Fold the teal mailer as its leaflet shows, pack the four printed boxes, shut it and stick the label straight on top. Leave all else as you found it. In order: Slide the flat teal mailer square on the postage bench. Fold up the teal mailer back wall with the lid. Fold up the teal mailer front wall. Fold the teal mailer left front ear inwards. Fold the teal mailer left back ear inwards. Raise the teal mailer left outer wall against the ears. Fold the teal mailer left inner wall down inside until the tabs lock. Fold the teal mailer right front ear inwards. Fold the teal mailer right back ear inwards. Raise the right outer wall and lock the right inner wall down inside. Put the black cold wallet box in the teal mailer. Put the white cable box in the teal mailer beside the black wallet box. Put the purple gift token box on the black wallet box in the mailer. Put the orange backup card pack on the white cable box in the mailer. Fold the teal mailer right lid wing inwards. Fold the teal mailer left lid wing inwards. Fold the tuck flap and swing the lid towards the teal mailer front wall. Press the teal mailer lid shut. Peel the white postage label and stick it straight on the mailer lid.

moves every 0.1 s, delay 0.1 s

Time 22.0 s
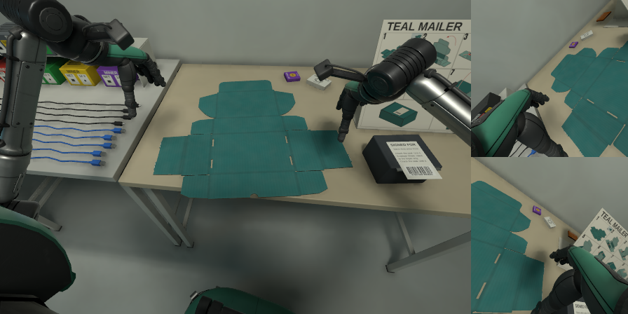C552 R561594346500600500530500595096t515488623i521606624m504606625r487607622l472604602e600565253 L445572348500600499470499405096t515512623i521394624m504394625r487393622l472396602e400580275 E518544

hold
B499504504
B495512516
L498500500 B490523530
B486531540
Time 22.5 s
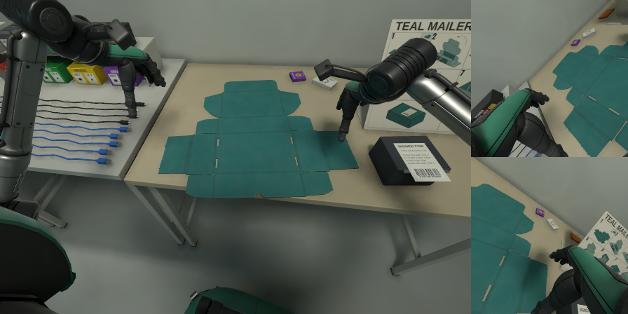C552 R561594346500600500530500595096t515488623i521606624m504606625r487607622l472604602e598565253 L445572348499600499470499405096t515512623i521394624m504394625r487393622l472396602e398580275 E518544

R494497499 B484535544
B485532541
B489524531
B494513517
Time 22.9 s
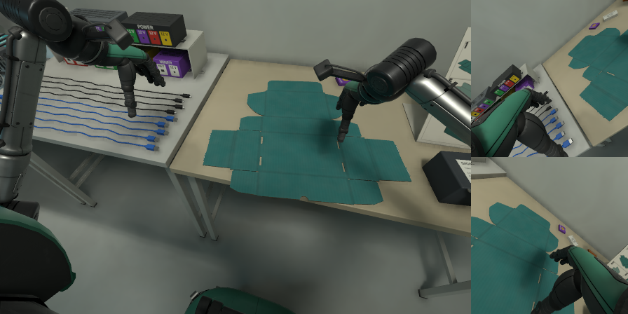C552 R562593346501600500530500595096t515488623i521606624m504606625r487607622l472604602e601565254 L445573348501600499470500405096t515512623i521394624m504394625r487393622l472396602e402580276 E518544

hold
hold
hold
hold
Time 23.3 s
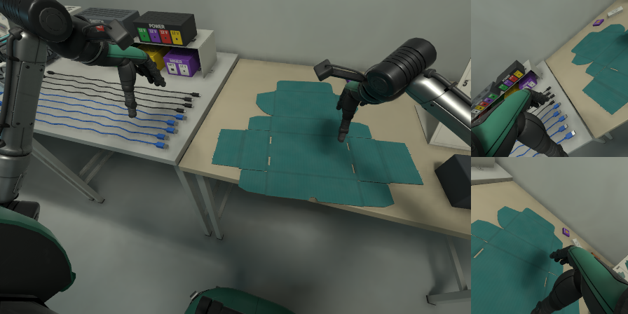C552 R561594346500600500530500595096t515488623i521606624m504606625r487607622l472604602e599565253 L445572348500600499470499405096t515512623i521394624m504394625r487393622l472396602e399580275 E518544

hold
hold
hold
hold
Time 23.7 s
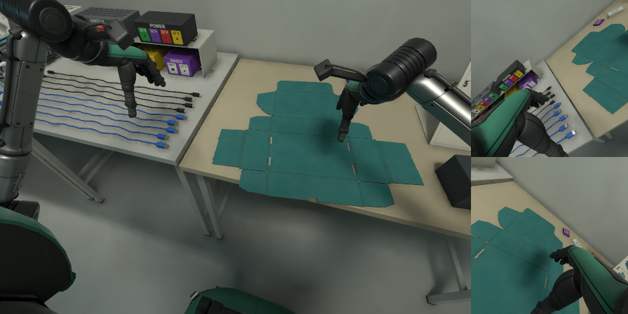C552 R561594346500600500530500595096t515488623i521606624m504606625r487607622l472604602e600565254 L445572348500600499470500405096t515512623i521394624m504394625r487393622l472396602e400580276 E518544

E497500
E480498
E454494
E433492
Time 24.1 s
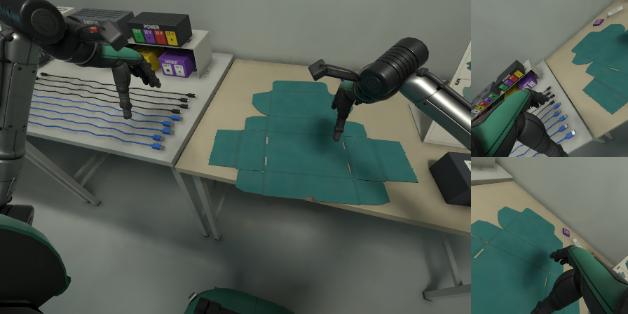C552 R553594350500600500523500597096t515488623i521606624m504606625r487607622l472604602e598565260 L437573344500600499477499403096t515512623i521394624m504394625r487393622l472396602e397580269 E514544

E433492
E454495
hold
hold
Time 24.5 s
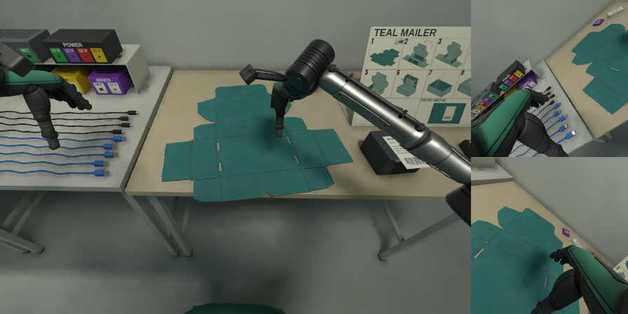C550 R524594359500600500501500600096t515488623i521606624m504606625r487607622l472604602e587565281 L412573327501600499499499400096t515512623i521394624m504394625r487393622l472396602e390581244 E501542

hold
hold
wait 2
R520506506499497500500 L515512510501498493500
R540513512499494500500 L529524521502495485500
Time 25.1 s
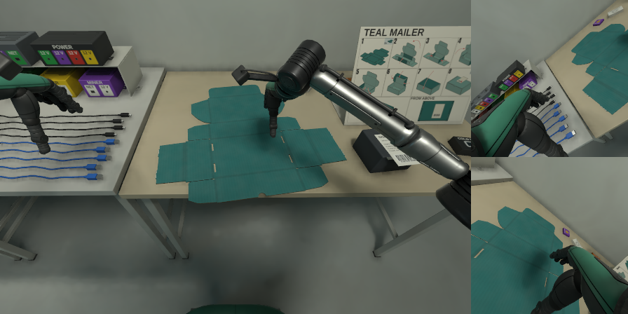C550 R523594359500600500499500600096t515488623i521606624m504606625r487607622l472604602e589565281 L412573327501600500500500400096t515512623i521394624m504394625r487393622l472396602e391582244 E500542

R550518516499493500500 L536530526502494482500
R549518516498492501500 L537530525502494482500
R548516515498492501500 L536530524503494482500
R548516515499493500500 L535530524503494482500
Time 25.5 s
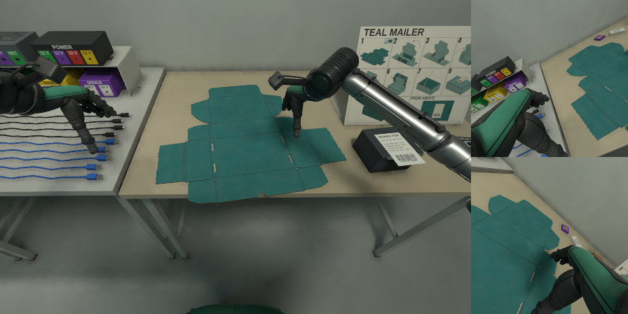C550 R543602366500600497488503599096t515488623i521606624m504606625r487607622l472604602e597565275 L428586338527596503509501400096t515512623i521394624m504394625r487393622l472396602e402591245 E500542

R548516515499493500500 L535531525503494481500
R546517514499493500500e508495496 L536531525503494481500
R535521511499495500500 L536531525503494482500
R523524507500497500500 L534532523503494483500
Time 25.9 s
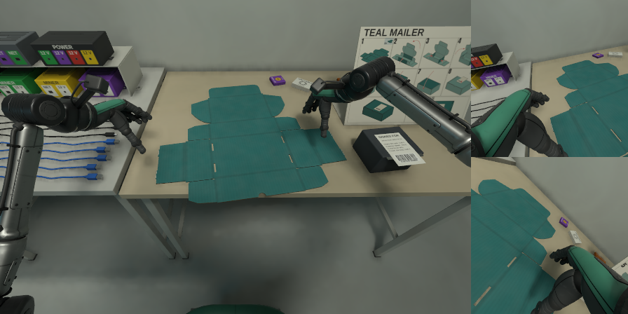C550 R563609372501600495478505597096t515488623i521606624m504606625r487607622l472604602e601563273 L444599349552585510518501402096t515512623i521394624m504394625r487393622l472396602e416599245 E500542

R510525503 L526532518502495487500
R503523501 L517531511502497491500
R500515500500500499500 L508529505
L502527501501499498500
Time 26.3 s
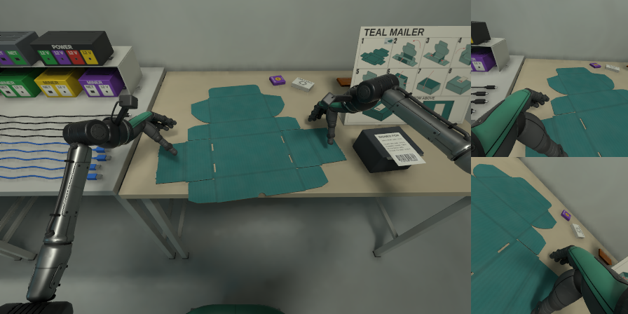C550 R568619373501600495476505597096t515488623i521606624m504606625r487607622l472604602e599566273 L455611355565575516523500403096t515512623i521394624m504394625r487393622l472396602e424602243 E500542

L500516500
hold
hold
L500500500
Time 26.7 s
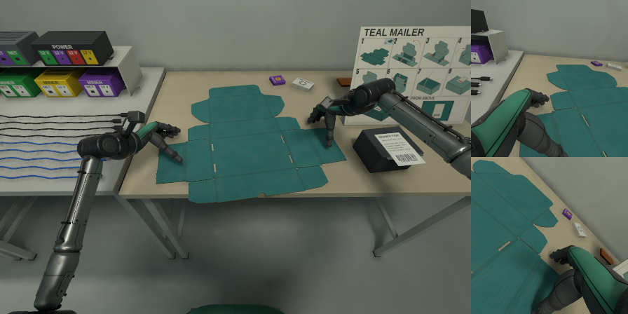C550 R568620373501600495476506597096t515488623i521606624m504606625r487607622l472604602e599566273 L455617356565574516524500403096t515512623i521394624m504394625r487393622l472396602e425603242 E500542

hold
R500501500 L500501500
R500502500 L500502500
R499503499 L500503500
R499502500 L500503500
R500502500 L500502499
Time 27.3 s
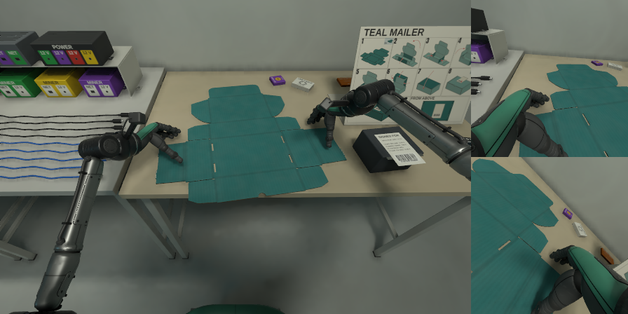C550 R567621373501600495476506597096t515488623i521606624m504606625r487607622l472604602e599567273 L455618356565574516524500403096t515512623i521394624m504394625r487393622l472396602e425603242 E500542

R500502500 L500502499
R500503500 L500502500
R500503500 L500503500
R500502500 L500503500
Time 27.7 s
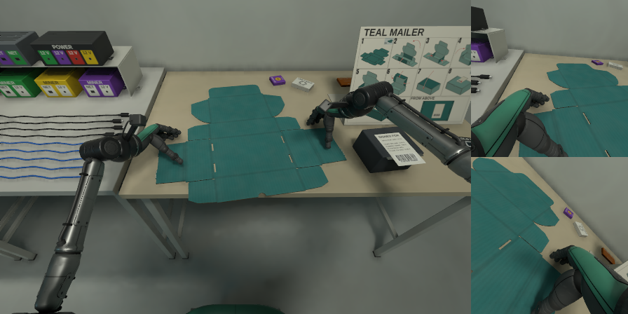C550 R567622373501600495476506597096t515488623i521606624m504606625r487607622l472604602e598567273 L455620356565574516524500403096t515512623i521394624m504394625r487393622l472396602e425603241 E500542

R500502498 L499503499
R499503487500501500500 L498502493500501500500
R497503476500503500500 L496503487500503501500
R496504470500503500500 L495503483499503500500
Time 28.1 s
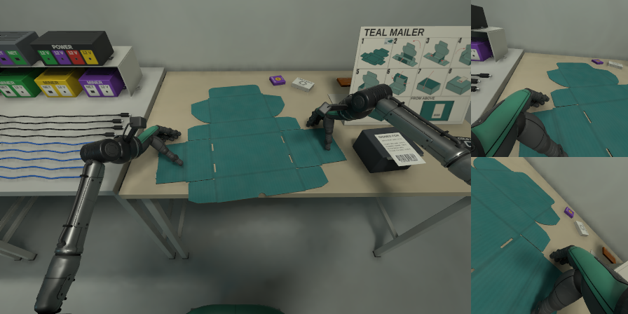C550 R567623370501600495477505597096t515488623i521606624m504608625r487607622l472604602e602568268 L455621354565574516523501403096t515512623i521394624m504394625r488392621l472396602e424603239 E500542

R496504469499503500500 L494502482499503500500
R496504469499503500500m500498501 L494502483499503500500r498503501
R496504469498504500500m500497501 L495502484499504500500
R496504469498504500500i500498501m500496501 L495503483499504500500r497504501
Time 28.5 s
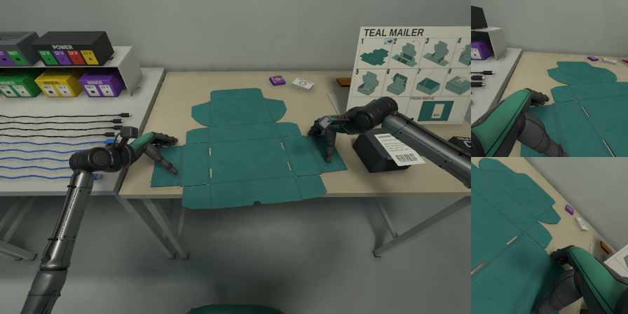C550 R565623358501600497482503598096t515488623i521607624m504609625r487607622l472604602e609568260 L452621347566574513518501402096t515512623i521394624m504394625r489391621l472396602e421603233 E500542

R496504468498503500500m500495501 L495503483499503500500r497505502
R496504468498503500500m501494501 L494503483499503499500
R496504469497503500500 L495503483498503499500r496506502
R496504469497503500500i500498501m501494501 L495503483498503500500r496507502
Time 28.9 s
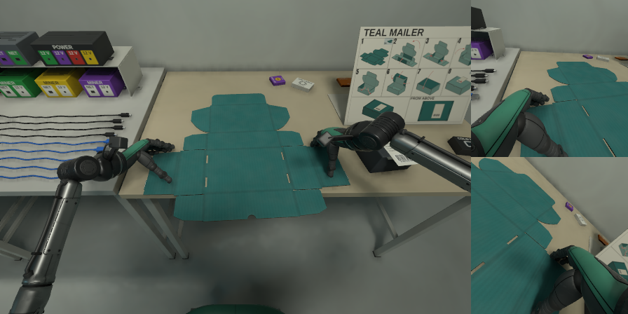C550 R563623345501600497487503599096t515488623i521606624m504608625r487607622l472604602e615565252 L450621340566574511513502401096t515512623i521394624m504394625r489390621l472396602e418603227 E500542

R496504470497503500500 L495503484498503500500r496508502
R497504480m500494502 L497504489r496508502
hold
Rm500494501 Lr495508502
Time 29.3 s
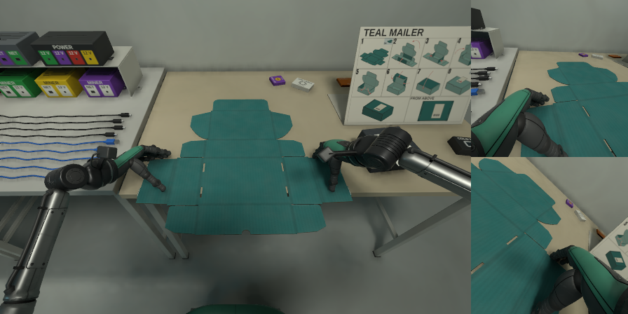C550 R562623336501600497490503599096t515488623i521605624m504607625r487607622l472604602e617563248 L448621335566574509510502401096t515512623i521394624m504394625r489391621l472396602e416602224 E500542

R500505499m500494501
R500503498 L500502499r495508503
R500490498 L500493499
R498477498498500499500 L500485500497500499500r496508503
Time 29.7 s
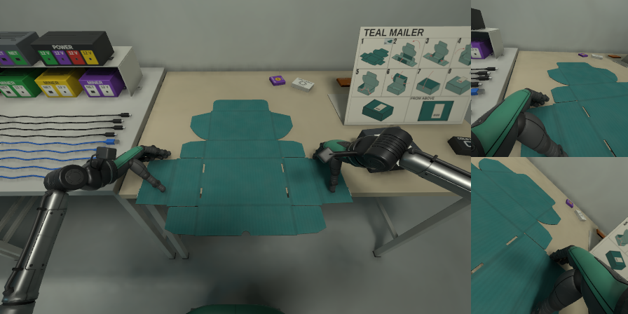C550 R562623336501600496490504599096t515488623i521604625m504605625r487607622l472604602e618563247 L449621334566575508510502401096t515512623i521394624m504394625r487393622l472396602e416602224 E500542

R487479496502496495500i500501500m499500500 L500485507497500496500r498505501
R476491491505491491500i500502499m500504499 L501491514497499494500r501497499
R470500488506488489500 L501496517497498493500r502494498
R469501488507488488500m500503499 L501497517497498492500
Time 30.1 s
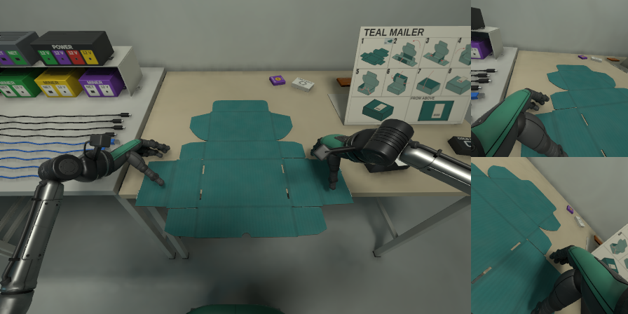C550 R556616333510600501482501598096t515488623i521605624m504604626r487607622l472604602e616564250 L449616338570571506511498401096t515512623i521394624m504394625r485398623l471396602e416602230 E500542

R469501488507488488500 L501497517498498492500r502497499
R469500488507488488500m500501500 L502497516498498493500
R469501488507488488500 L502497516498498493500
R469501488507488488500 L501497517497498492500
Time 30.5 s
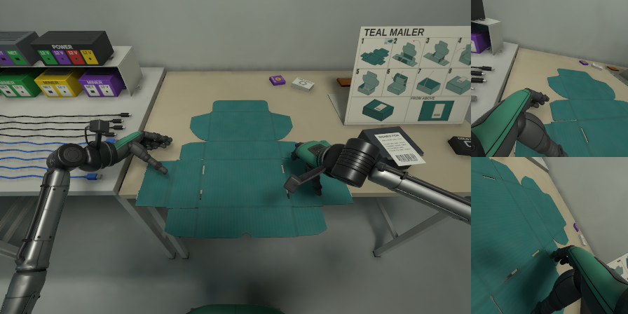C550 R543617328526596514464496593096t515488623i521606624m504606625r487607622l472604602e610571253 L450614345578563505513493401096t515512623i521394624m504394625r487394622l472395602e418602237 E500542

R470501488507488488500e485512512 L501497517497497492500
R470501488507488489500 L502497516498497493500
R470502488507488489500 L502497516498498493500
R470502487507488488500 L502497516498498493500
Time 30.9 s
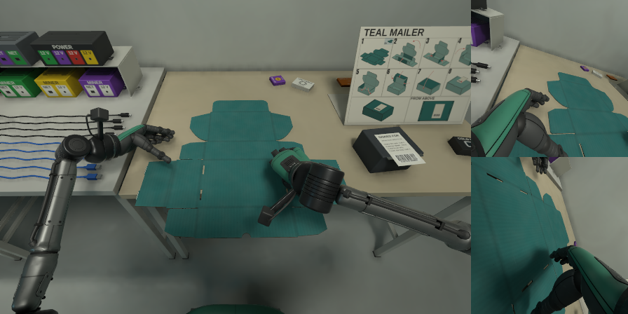C550 R531617324538588530447494585096t515488623i521606624m504607625r487607622l472604602e603577258 L451613352584554506515487402096t515512623i521394624m504394625r487394622l472395602e420601244 E500542

R470502488507488488500 L501497517498498493500
R472503488506489489500 L501497517497498493500
R477511490505491491500 L501497516497498493500
R484519493504493493500 L502497516498498493500
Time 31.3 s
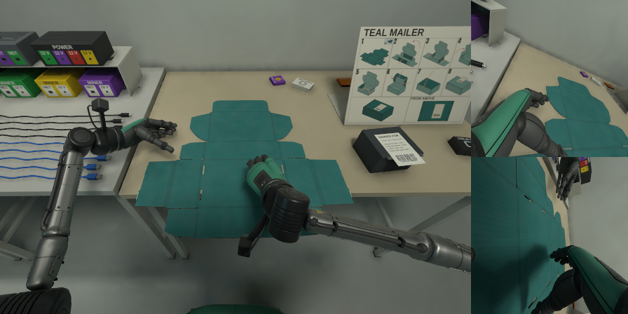C550 R519618319545577545433496574096t515488623i521606624m504607625r487607622l472604602e595582262 L452611360589544506516481403096t515512623i521394624m504394625r487394622l472395602e422599251 E500542

R492521497 L502497516498498493500
R498518499502499499500 L502497517498498492500
R501511499508500501500e500502496 L502497517497497492500
R502510498514500500500 L503498518497497493500
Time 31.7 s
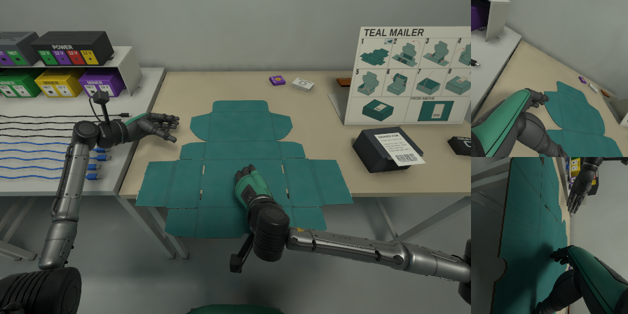C550 R515624319547572551430495571096t512487622i518606624m504607625r487607622l472604602e593585261 L453610367594534507516477404096t515512623i521394624m504394625r487394622l472395602e425597258 E500542

R503509499517500500500t505501501 L504501520498498495500
R503509499517500500500t506502501i504500500 L505503522499499496500
R503509499517500500500t508502501 L506504523
R503508500516500500500i505500500 L509505522499499499500e500487518
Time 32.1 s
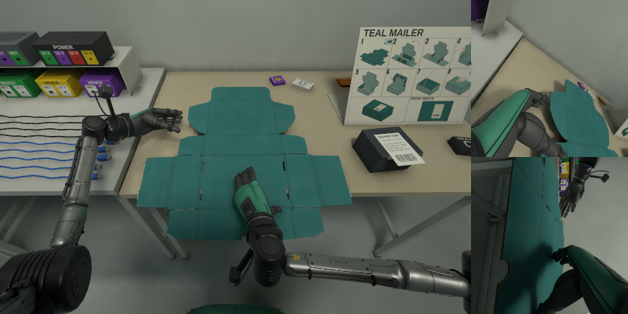C550 R515625318547557568430477568096t510487622i518606623m504607625r487607622l472604602e593588257 L455610375596527508516473405096t515512623i521394624m504394625r487394622l472395602e427592266 E500542

R503507501509500500500t510502501 L519504514e500493509
R502506502503500500500t510502502i505498501 L529502506e502500500
Rt511502502i506496502 L535501501e506504497
R502506503498500500500i506494502 L533501501e505504498
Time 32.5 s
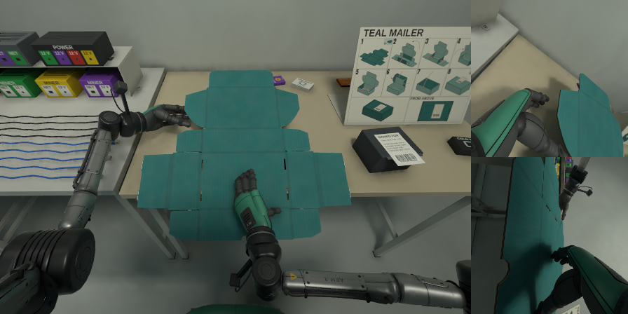C550 R515625318547548574430469564096t511487622i519606623m504607625r487607622l472604602e592589256 L464611380596527509516472405096t515512623i521394624m504394625r487393622l472395602e428591268 E500542

R503505504491500500500t512503501i506493502 L520498501500500500500e499501499
R503504504484499500500i506492502 L506495501e495499499
R503504505480499500500t512504501i506490503 L500499502e496498500
R502505504479500500500t512505502i506487504 L500505502
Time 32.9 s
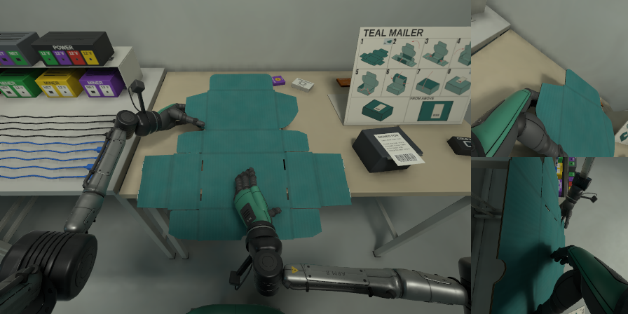C550 R515624318546558567430478567096t513486622i519606623m504607625r487607622l472604602e593587258 L471610380596527509517472405096t515512623i521394624m504394625r487393622l472395602e427591268 E500542

R502505504479500499500i506485504 L500505501
R502506504479500499500t511506502 L500498498501501500500
R503507503480501499500t510507502i507486503 L498479489504504500500
R503507501482501499500t508507502i507487503 L496461479506507499500
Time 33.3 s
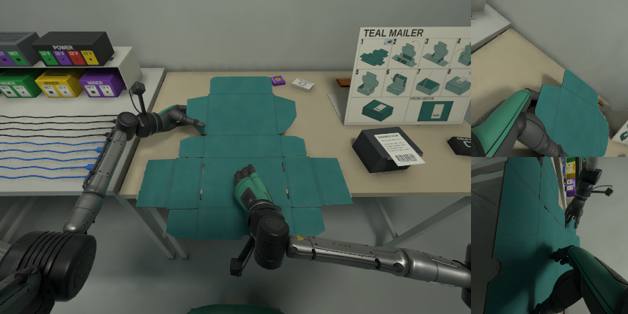C550 R515624319545573551429495570096t518486622i519603624m504607625r487607622l472604602e593584261 L471610379596526508515473405096t515512623i521394624m504394625r487393622l472395602e426592266 E500542

R503509500488501498500i508488503 L495455470508509498500
L496459464509509498500
Rt502503501 L497466458508510498500
Rt501502501i509488503 L497473454508510497500i501501501
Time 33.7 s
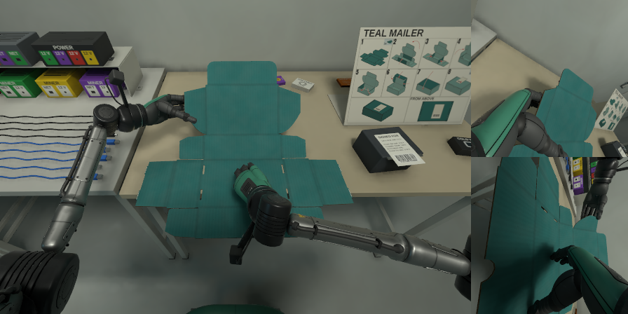C550 R515623320545578543429501571096t522490624i519603625m504607625r487607622l472604602e593584263 L469592365597524500504484401096t515512623i520393624m504394625r487393622l472395602e419595257 E500542

Rt500502501 L497481450508511497500
R504511498495500497500t498501500 L497488448508511497500i501503501
Rt497501500i510488503 L498493447509511498500
Rt496500500 L499497446510511500500
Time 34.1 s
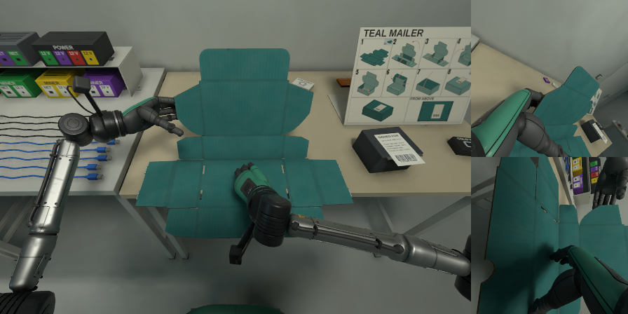C550 R515623320545578543429501571096t520490624i519603625m504607625r487607622l472604602e593584263 L467584343597521489489496401096t515512623i521395624m504394625r487393622l472395602e415600242 E500542

Rt496499499 L500502446511512501500
Rt497498499i510488503 L500507447512512501500
Rt498498499 L500513448513512501500i501498500
L499516456511510501500
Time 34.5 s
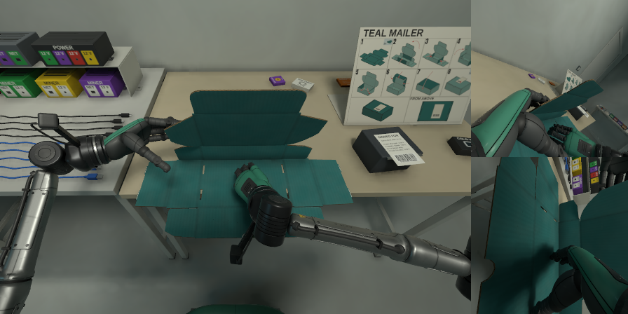C550 R515623320544578543429501571096t516489623i520603625m504607625r487607622l472604602e593584262 L467585319594525478474513404096t515512623i521397625m504393625r487393622l472395602e415602224 E500542

Rt499499500i510488503 L495504492502503500500
Ri511488503 L490490531492495499500i499498499
Ri511487503 L486487552488491499500i499499500
L484492555487490498500
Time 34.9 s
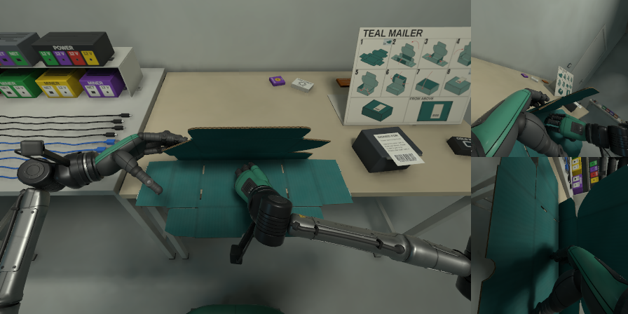C550 R515623320544578543430501571096t515488623i520603625m504607625r487607622l472604602e593584263 L464585320594525478474513404096t515512623i521394624m504393625r488393622l472395602e413601230 E500542

L483496554488490498500
Ri510489502 L480499553489490499500
L472502548491490501500
L466503541493491502500
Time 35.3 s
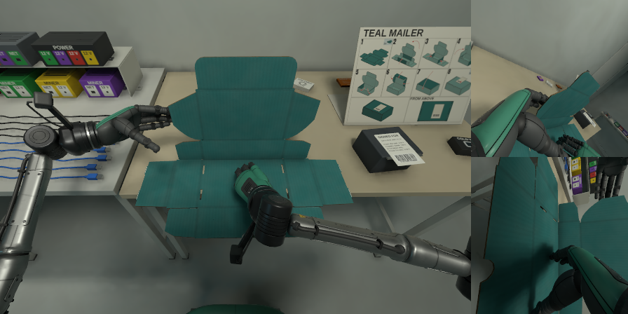C550 R515623320544578544430500571096t515488623i521603625m504607625r487607622l472604602e593584262 L456584342597520486486497401096t515512623i521394624m504393625r488393622l472395602e410596245 E500542

L475502525
hold
Ri510488503
hold
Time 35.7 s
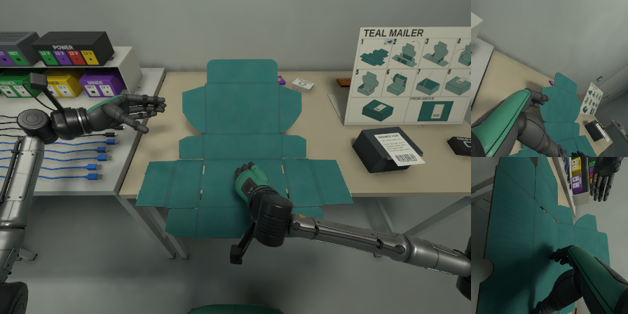C550 R515623320544578544430500571096t515488623i521603625m504607625r487607622l472604602e593584262 L448584350597521491492493401096t515512623i521394624m504393625r488393622l472395602e409594249 E500542

hold
hold
Ri511487502 L499502502
L499502503
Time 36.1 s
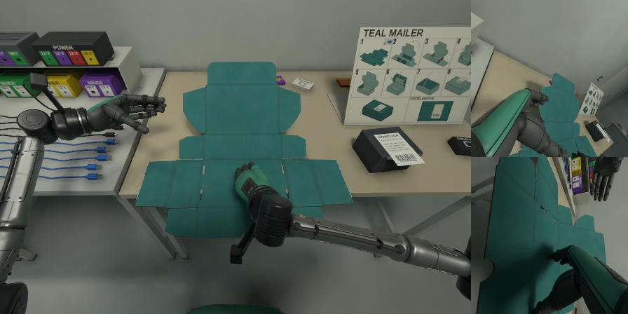C550 R515623320544578544430500571096t515488623i521603625m504607625r487607622l472604602e593584262 L448585350597521491493493401096t515512623i521394624m504393625r488393622l472395602e409594249 E500542

hold
hold
hold
R503497497i510487503e499495508 L500505489507502503500
R503484497493499496500 L499509476514503506500
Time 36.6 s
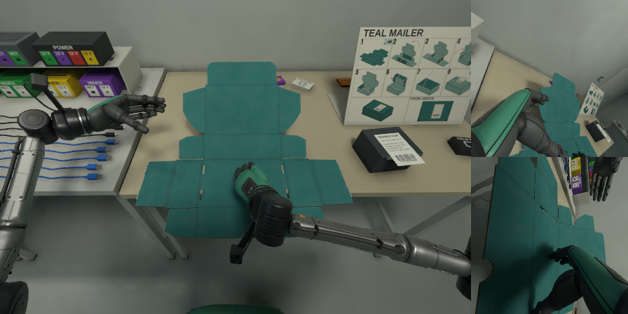C550 R515623320544578543430500571096t515488623i522603625m504607625r487607622l472604602e593583263 L448585350597522491492494400096t515512623i521394624m504393625r488393622l472395602e409595248 E500542

R504485502491494499500i507489502 L499510469517504507500
R505491508489489503500i498502500 L499508468517505507500
R507497510488487505500i492513498 L500509469517505507500
R507499511488487505500i491514497 L500511470517505507500
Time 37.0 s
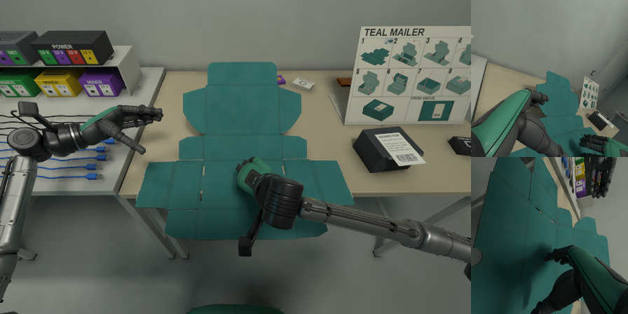C550 R516618321539584537422508563096t515488623i529594627m504607625r487607622l472604602e598577264 L447589337594534493486517402096t515512623i521394624m504393625r488393622l472395602e410598235 E500542

R506499512488486506500 L499511470517505507500
R505499511488486507500i497504499 L498510469517505507500
R505499511489487507500 L499510469517505507500
R505500511489487506500 L499511469517505507500
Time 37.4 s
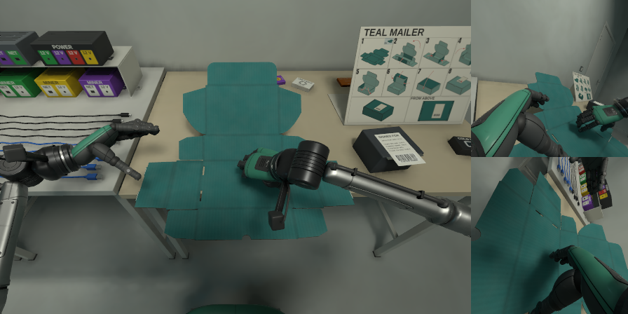C550 R518618325525593529411510544096t515488623i521605625m504607625r487607622l472604602e603570265 L446594324589546497477539411096t515512623i521394624m504393625r488393622l472395602e413601223 E500542

R506500511489487506500 L499511469517505507500
R505500511488487506500 L499511469517506507500
R505500511488487506500 L499510469517506507500
R504499511489487507500 L499510469517505507500
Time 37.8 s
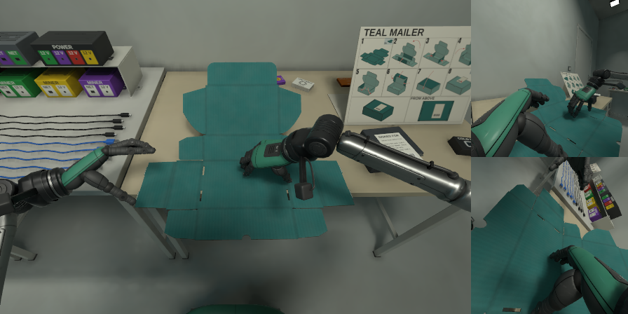C550 R520618330512598516403508524096t515488623i521604625m504607625r487607622l472604602e603567268 L446599311584555504466558426096t515512623i521394624m504393625r488393622l472395602e417602212 E500542

R505500511489487507500 L500511469517505507500
R504503511489487506500 L500512468517505507500
R503512508492490504500 L502513468517505507500
R501519504496494503500e491505505 L506517468517505506500e510493472
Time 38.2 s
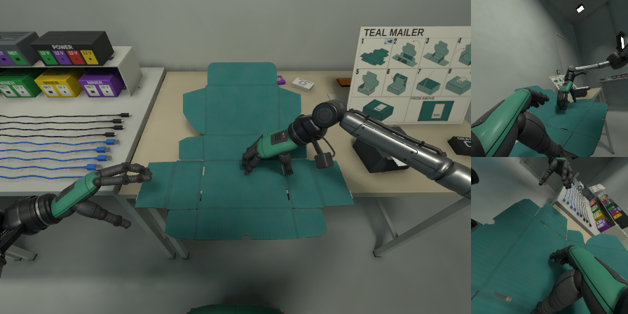C550 R521619334502600502400501505096t515488623i521604625m504607625r487607622l472604602e598568272 L445604298578561514455570445096t515512623i521394624m504393625r488393622l472395602e423601201 E500542

R501521501 L515524469514505505500e506489469
R500517500500500500500 L526531472510504504500e502486469
R501516499 L533536478506502502500e500487474
L536538484503501501500e503491481
